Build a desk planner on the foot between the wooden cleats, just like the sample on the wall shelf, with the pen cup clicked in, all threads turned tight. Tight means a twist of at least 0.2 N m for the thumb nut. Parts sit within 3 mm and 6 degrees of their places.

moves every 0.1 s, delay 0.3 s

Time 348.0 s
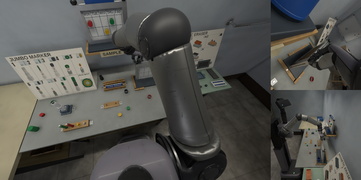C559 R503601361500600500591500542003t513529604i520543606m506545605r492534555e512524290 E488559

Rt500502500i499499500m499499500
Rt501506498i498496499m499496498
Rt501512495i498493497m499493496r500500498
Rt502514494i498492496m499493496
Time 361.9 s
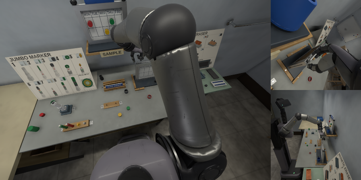C559 R503596361500600500591500542036t512515604i521564606m505564605r492534555e513523288 E488559

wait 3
R499500499
R499502499
R499504499
R500506499
R500508499
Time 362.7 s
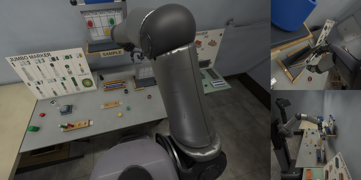C559 R502596361500600500591500542038t513514604i520564606m505565605r492534555e512523289 E488559

R500510499
R500509499
R500507499
hold
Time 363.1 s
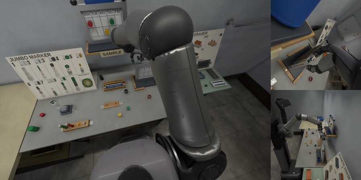C559 R502599361500600500591500542038t513514604i520564606m505565605r492534555e512524289 E488559

hold
hold
hold
Rt500506500i500494500m500495500
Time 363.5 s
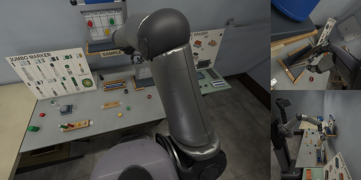C559 R503601361500600500591500542038t513514604i520564606m505565605r492534555e512524290 E488559

hold
Rt500506500i500494500m500495500
Rt500505500i500494500m500495500
Rt500504500i500494500m500495500
Rt500504500i500494500m500495500
Rt500504500i500493500m500495500
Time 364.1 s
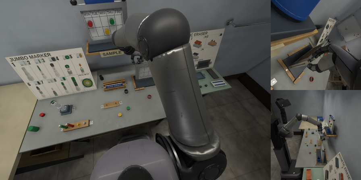C559 R503601361500600500591500542026t513520604i520558606m505559605r492534555e512524290 E488559

Rt500504500i500494500m500495500
Rt500504500i500493500m500495500
Rt500505500i500493500m500495500
Rt500505500i500494499m500495500
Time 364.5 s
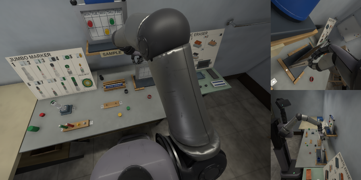C559 R503601361500600500591500542015t513524605i520550606m505553605r492534555e512524290 E488559

Rt500505500m500494500
Rt500505500m500494500
Rt499505500
hold
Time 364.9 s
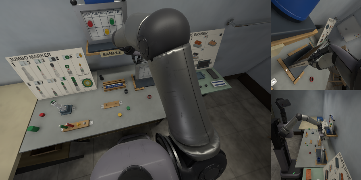C559 R503601361500600500591500542003t513530605i521543606m505547606r492534555e512524290 E488559

Rt500505498i499497499m500498498
Rt501510496i498495498m499495497r500500498
Rt502514493i497493497m499494496
Rt502514494i498493497r500500497
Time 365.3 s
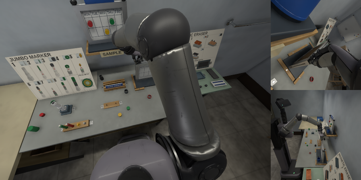C559 R503601361500600500591500542000t513533605i521543605m505543606r492534555e512524290 E488559

Rt502514494m500496498
R502499500500499500500i499496498m500497498r500500498
R502499500501492500500t501506497i499502500m500504500r499500500
R502499500501484500500t500492500i501512501m501514502r500500502
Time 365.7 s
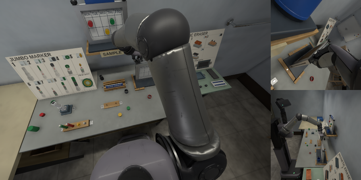C559 R502601361500600500591500542000t513536603i519538604m504538603r492534553e512524290 E488559

R502498500500478500500t500483501i501518501m501517502r500500504e513487493
R502498500500475500500t499481501m501520502
R500499499500474500500t500487501i500515500m500513501
R499499499500474500500t500506500i499496500m500497501
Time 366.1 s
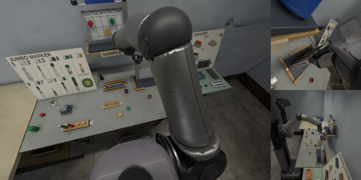C559 R502601361500600500588500548000t513535603i519541604m505542603r491534552e512523289 E488559

R498499499500474500500t500509500i499496500m500496500
R499499499500475500500m500495500
R500499499500482500500t500505500i500495500m500495500
hold
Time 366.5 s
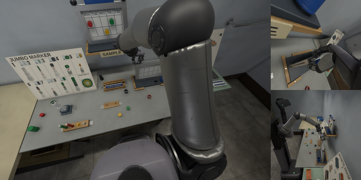C559 R503601361500600500567500574022t513522604i520556605m506557605r492534556e518518286 E488559

Rt500503500i500495500m500495500
R499499499t500504500i500495500m500495500
Rt500504500i500495500m500495500
Rt500504500i500495500m500495500
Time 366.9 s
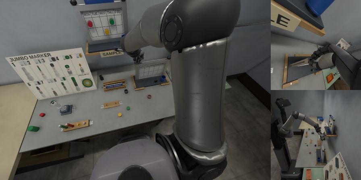C559 R502601361500600500552500585009t513529604i520550605m506551605r492534556e520516285 E488559

Rt500504500i500495500m500494500
Rt500503500i500498500m500499500
R500500500500509500500t501511496i498495498m499495497r500500499e497503503
R500500500500525500500t502522489i497490494m499491493r500500497
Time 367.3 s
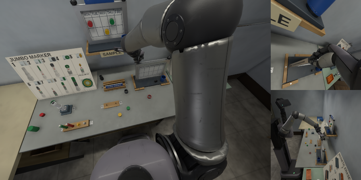C559 R502601361500600500552500586000t513533605i520545606m506545606r492534556e521516285 E488559

R500500500500539500500t503524487i497490494m499489493
R500499500501548500500t504525486i498491494m499491495
R501499501501542500500t504525485m499492495r500500498e480521514
R502499500500528500500i498492496m499492495r500500498
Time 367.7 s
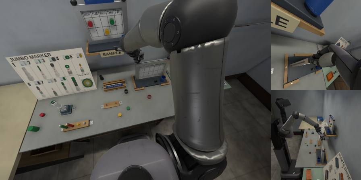C559 R502601361500600499564500577000t512536604i518538604m505540602r492534554e517519287 E488559

Rt505524486r500500498
R503498500i497494497r500500498
Rr500500498
Rt504525486r500500498
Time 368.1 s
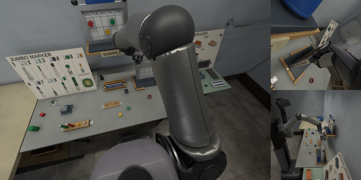C559 R502602361500600500590500544000t512538603i520536602m505539602r492534551e513524290 E488559

Rt503522488i496495497m498493496r500501498
R503496502t502517492i497497499m499495498
R503493502t502513494i498497499m499497499r500501499
R504490501t502511496i500497499m499499500r500501499
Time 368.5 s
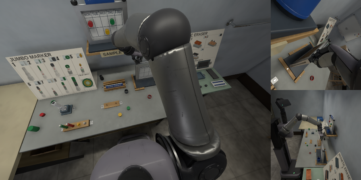C559 R502602361500600499591501542000t513538603i520538603m506539602r492534549e512524290 E488559

R503487501t501509496i499498499
R503487500t501508497i499498499r500501499
R502490500t501504499i499500500m500501501
R500493499t501504499i499499500r500500501
